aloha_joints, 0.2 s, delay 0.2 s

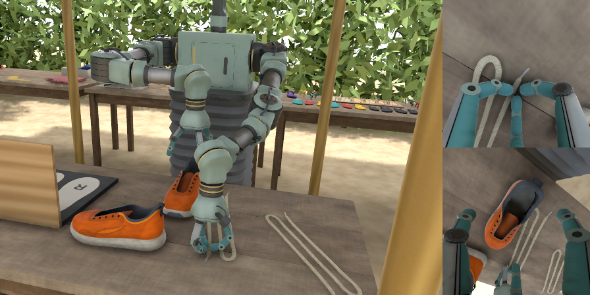R joints 86 11 -95 111 117 -104 41, 390 18 144, 0 0 -100, -3 100 0, 142, tips 0 -82 147, 71 41 147, -71 41 146. L joints 68 7 -76 33 91 -85 -153, 669 137 -2, 11 0 -99, 91 -40 10, 14, tips 0 15 133, 13 -7 133, -13 -7 133. Torso joints 397. Base. Camera 1433 314 535, -93 -19 -32, -21 98 5
[1.196, 0.115, -1.334, 0.569, 1.595, -1.492, -2.665, 0.10, 0.000, 0.015, 0.133, 0.013, -0.007, 0.133, -0.013, -0.007, 0.133, 1.501, 0.197, -1.659, 1.938, 2.040, -1.817, 0.715, 1.00, 0.000, -0.082, 0.147, 0.071, 0.041, 0.147, -0.071, 0.041, 0.146, 0.397, 0.000, 0.000, 0.000]

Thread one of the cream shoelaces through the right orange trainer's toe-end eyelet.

[1.191, 0.096, -1.330, 0.520, 1.588, -1.472, -2.700, 0.10, 0.000, 0.015, 0.133, 0.013, -0.008, 0.133, -0.013, -0.007, 0.133, 1.500, 0.197, -1.658, 1.936, 2.039, -1.817, 0.713, 1.00, 0.000, -0.082, 0.147, 0.071, 0.041, 0.147, -0.072, 0.041, 0.146, 0.397, 0.000, 0.000, 0.000]
